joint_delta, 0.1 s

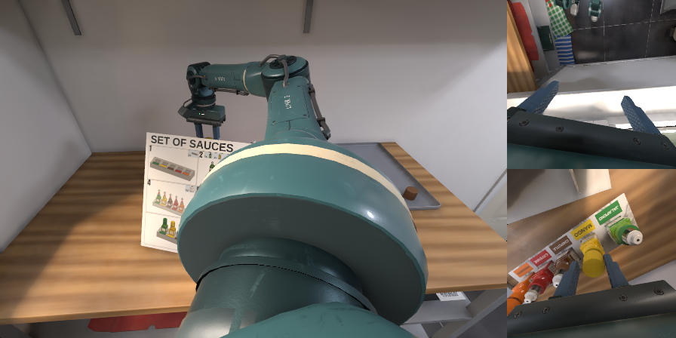R joints -36 99 22 58 -75 81 -117, 355 -693 1020, 1 0 -100, 100 -2 2, 44. L joints 135 35 -114 86 126 -97 46, 459 189 1254, 0 0 -100, 0 100 0, 110. Torso joints 454. Base. Head -76 36. Camera 51 -85 1398, 20 -78 -59, -97 -25 0

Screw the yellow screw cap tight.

R501500500503496500204500
